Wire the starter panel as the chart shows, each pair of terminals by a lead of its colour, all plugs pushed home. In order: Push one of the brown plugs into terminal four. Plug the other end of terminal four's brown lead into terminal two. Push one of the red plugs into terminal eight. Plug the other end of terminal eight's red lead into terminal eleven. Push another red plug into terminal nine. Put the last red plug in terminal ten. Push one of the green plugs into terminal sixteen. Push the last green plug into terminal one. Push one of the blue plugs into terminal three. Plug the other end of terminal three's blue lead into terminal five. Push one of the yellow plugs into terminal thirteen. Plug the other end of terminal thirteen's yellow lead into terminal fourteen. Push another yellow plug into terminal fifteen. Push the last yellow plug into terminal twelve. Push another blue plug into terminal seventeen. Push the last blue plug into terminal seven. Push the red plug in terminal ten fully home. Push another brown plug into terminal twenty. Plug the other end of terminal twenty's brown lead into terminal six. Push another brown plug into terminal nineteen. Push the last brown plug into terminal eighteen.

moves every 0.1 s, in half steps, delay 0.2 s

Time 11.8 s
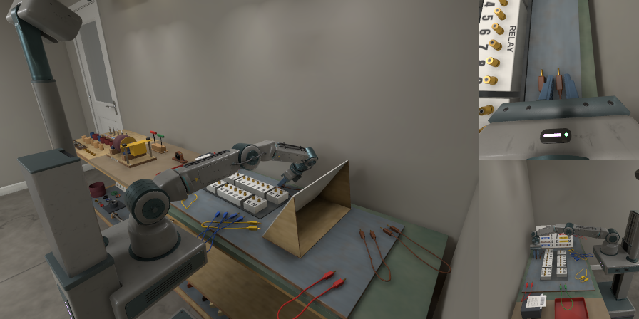C521 R551654541453579540566500575021e506587472

R500502500
R500504500
R500504500
hold
hold
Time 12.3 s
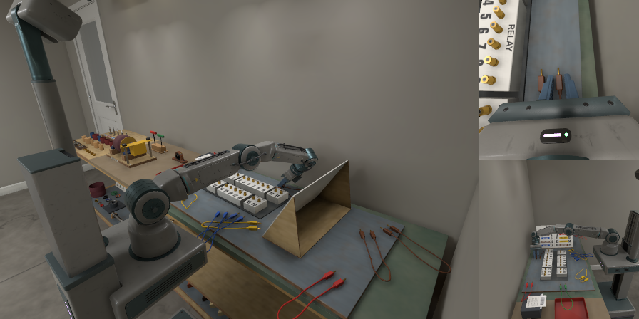C521 R551654541453579540566500575021e506587472

R500502500500500500479
hold
hold
hold
hold
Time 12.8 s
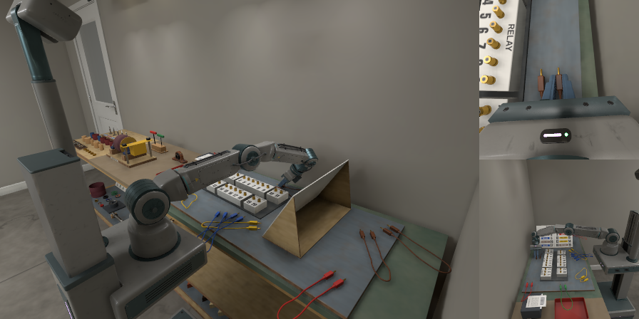C521 R551654541453579541566500575012e506587472

hold
R500468498499498498500
R501432496498498493500
R500406492494494484500
R501404488489490477500
R504402484489486471500
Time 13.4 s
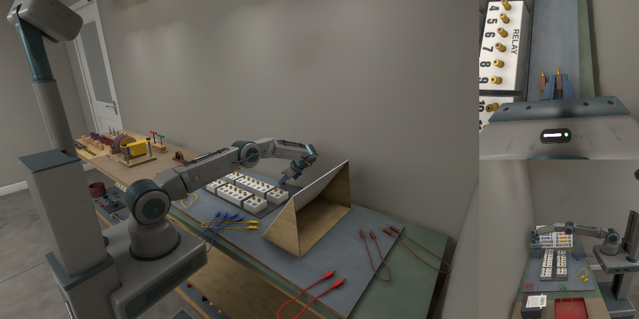C521 R551645541456581539565499576012e503577472

R506402483489484469500
R506400483489484467500
R506404485492484465500e444424509
R506404485494482466500e443428505
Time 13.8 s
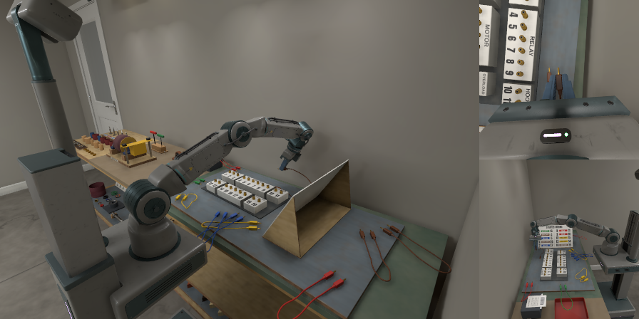C521 R552625537471591529556492583012e494559473

R505404487494482466500e450434496
R508404485496482466500e451436488
R507404487498482467500
R505404487498482467500
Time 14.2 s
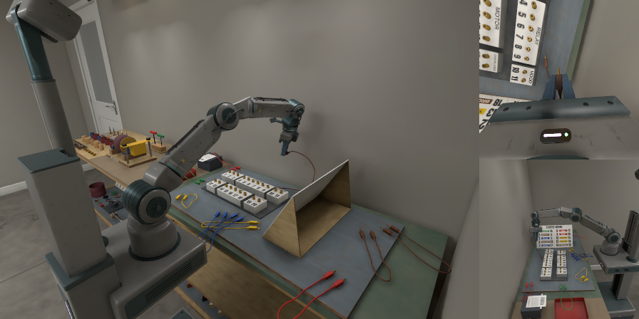C521 R553604535492597522541483590012e483544472

R507406489500480465500
R507408489502480466500
R504412491502480467500
R499430494500480467500
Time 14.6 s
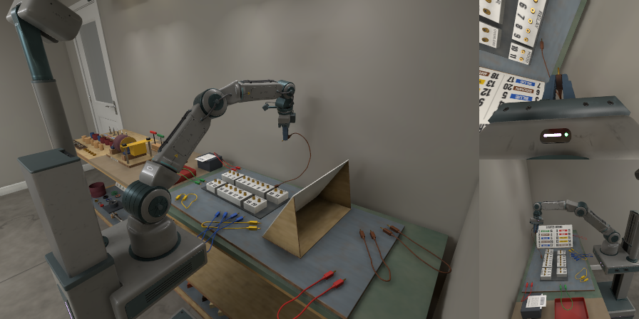C521 R555584532514596523523475594012e473532468

R495452497500482465500
R484488500496484464500
R474520504494488464500
R461552509490490463500
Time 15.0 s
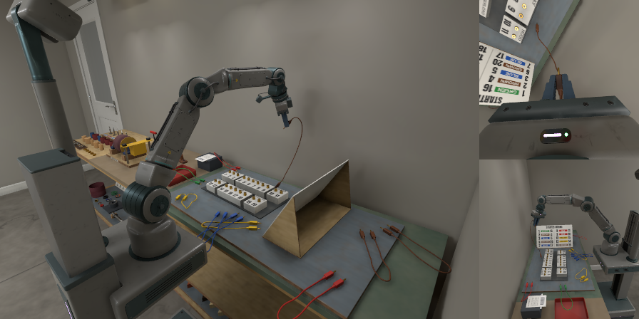C521 R554571531534590526503471596012e461523463

R445568514488492464500
R424564517489490467500
R411548520491486471500
R401530519492484475500
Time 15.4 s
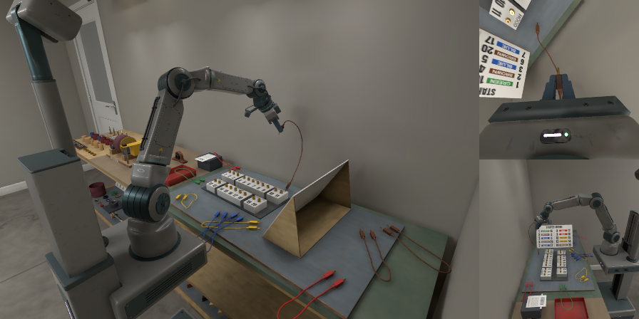C521 R545582533555580524489479597012e444517462

R394518520491484477500
R392514521493484480500
R394516522494482480500
R403530526494476480500
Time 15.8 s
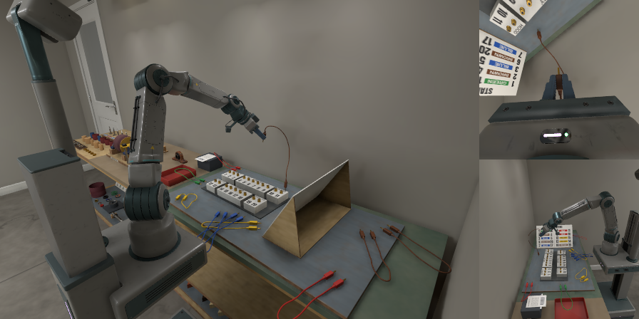C521 R523588537566570526474488596012e426515461

R414548531496472483500
R443572534497468487500
R472588532498464493500
R493598529497462497500
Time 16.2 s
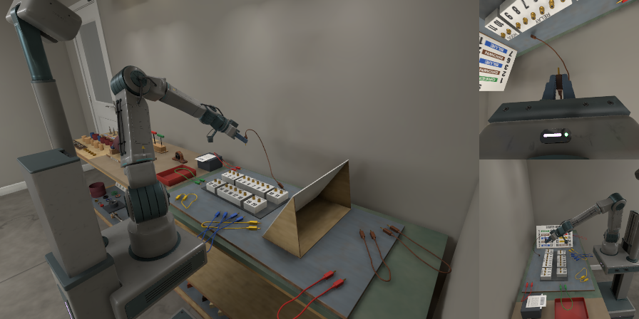C521 R503596543569562537456496590012e409520465

R502602525496462499500
R504600519496472499500
R501592513498482500500
R501572506
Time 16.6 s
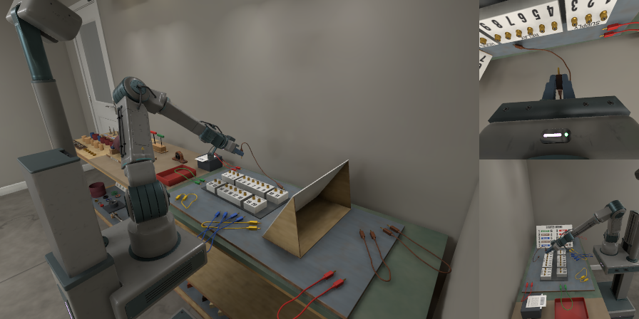C521 R502617549559562552434500575012e409530479

R500550500
R500532498
R500520498
R500512500
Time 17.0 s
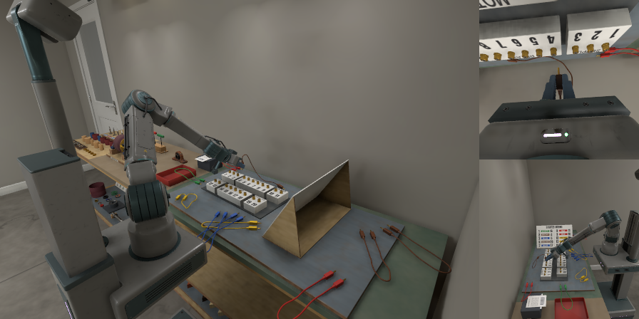C521 R502631550556562555430500572012e407540488

R500508500
R500506500
hold
hold
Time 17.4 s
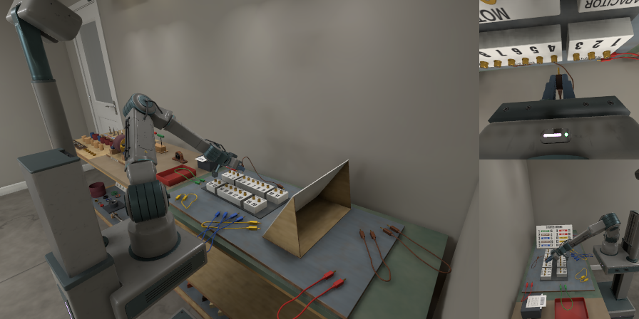C521 R502634550556562555430500572012e407542489

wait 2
R509508496
R514514493
R512516495
R504512499
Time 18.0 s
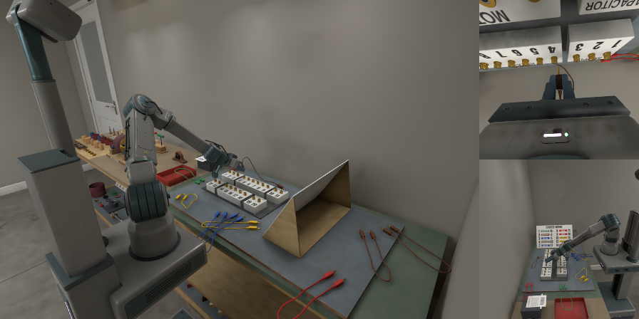C521 R503635549556562555430500572012e408543491

R500512500
R500512500
hold
hold
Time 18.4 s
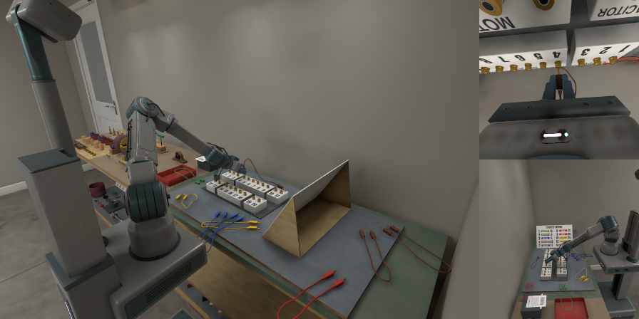C521 R504638549556562555430500572012e408546492

hold
R500512500
R500522500
R500526500
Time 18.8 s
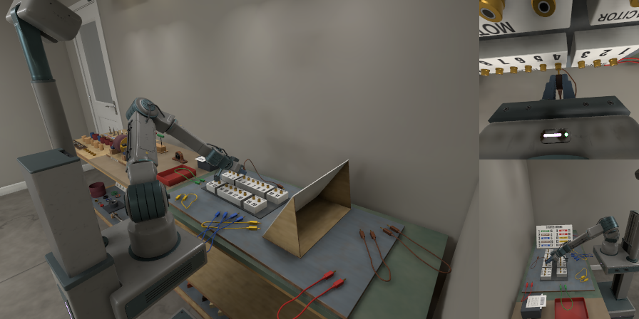C521 R504639549556562555430500572012e408546493

R500526500
R500526500
R500524500
hold
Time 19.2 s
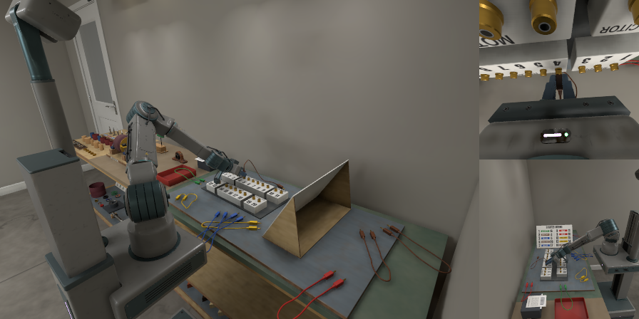C521 R504641549557560556430500572012e406550495

R500522500
R500510500
R500498500
R500496500
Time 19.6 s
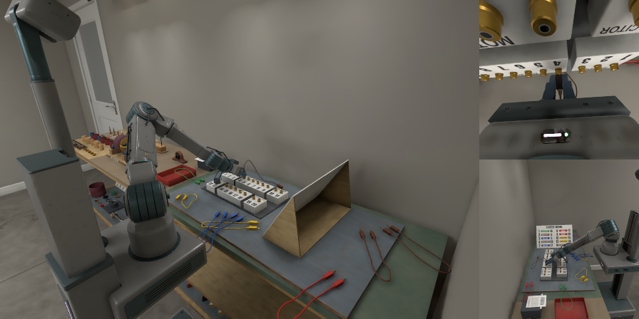C521 R504641549557560556430500572012e406549495

hold
hold
R500496500500500500510
R500496500500500500505
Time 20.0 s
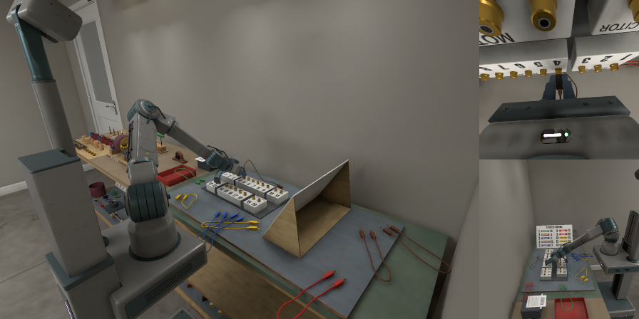C521 R504641549556562555430500572012e408548494

R500498498
hold
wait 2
R484470482499502498500e477478478
R470440464497506497500e458452451
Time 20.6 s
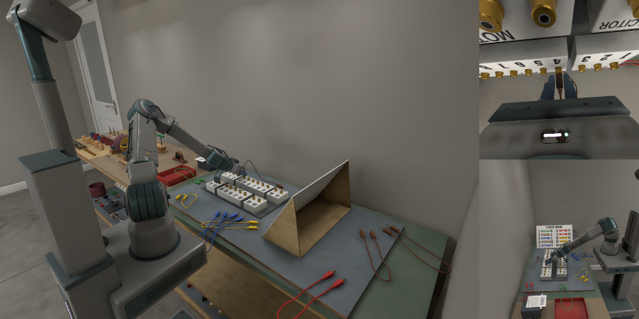C521 R504641549556562555430500572017e408547493

R468422453493518494500e449444436
R482424455488528491500
R495424460482530490500
R505426462477526492500
